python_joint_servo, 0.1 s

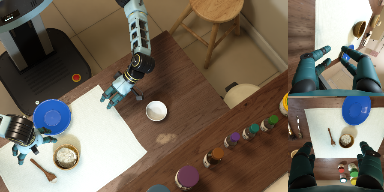R joints 96 38 -85 77 -87 99 129, 555 -217 226, 0 0 -100, 0 100 0, 112, tips 19 -66 131, 19 66 131, -19 66 131, -19 -66 131. L joints 42 38 -44 85 -87 73 -53, 521 100 81, 2 -72 -69, 18 -68 71, 24, tips 18 20 131, 19 -20 131, -19 -20 131, -19 20 131. Torso joints 632. Camera 996 -143 1678, -25 22 -94, 58 81 4
right.servo_j([1.675, 0.667, -1.485, 1.341, -1.526, 1.736, 2.252])
right.gripper.move(0.112)
right.move_thumb(0.019, -0.066, 0.131)
right.move_index(0.019, 0.066, 0.131)
right.move_middle(-0.019, 0.066, 0.131)
right.move_ring(-0.019, -0.066, 0.131)
left.servo_j([0.741, 0.669, -0.770, 1.490, -1.513, 1.273, -0.928])
left.gripper.move(0.024)
left.move_thumb(0.018, 0.020, 0.131)
left.move_index(0.019, -0.020, 0.131)
left.move_middle(-0.019, -0.020, 0.131)
left.move_ring(-0.019, 0.020, 0.131)
torso.move(0.632)

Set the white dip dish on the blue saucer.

left.servo_j([0.849, 0.723, -0.817, 1.451, -1.659, 1.314, -0.691])
left.gripper.move(0.025)
left.move_thumb(0.018, 0.021, 0.131)
left.move_index(0.019, -0.021, 0.131)
left.move_middle(-0.019, -0.021, 0.131)
left.move_ring(-0.019, 0.021, 0.131)
